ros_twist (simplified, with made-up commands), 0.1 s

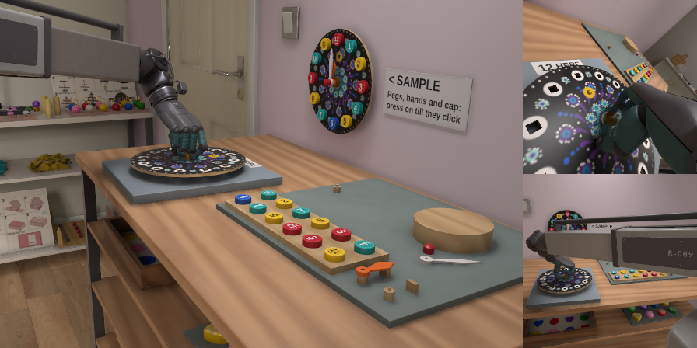R 680 329 41, -1 0 -100, 26 -97 0, 6, tips 18 29 104, 18 66 105, 7 33 70, -8 28 65, -17 31 56. Base. Camera 137 -738 350, 55 79 -27, 82 -57 2

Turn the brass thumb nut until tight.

twist: {linear: {x: 0.005, y: -0.003, z: 0.000}, angular: {x: 0.00, y: 0.02, z: 1.98}}
gripper: {position: 0.008}
thumb: {thumb_x: -0.003, thumb_y: -0.015, thumb_z: 0.000}
index: {index_x: 0.000, index_y: 0.014, index_z: -0.001}
middle: {middle_x: 0.000, middle_y: 0.000, middle_z: 0.000}
ring: {ring_x: 0.000, ring_y: 0.000, ring_z: 0.000}
little: {little_x: 0.000, little_y: 0.000, little_z: 0.000}
cmd_vel: {linear: {x: 0.000, y: 0.000}, angular: {z: 0.00}}
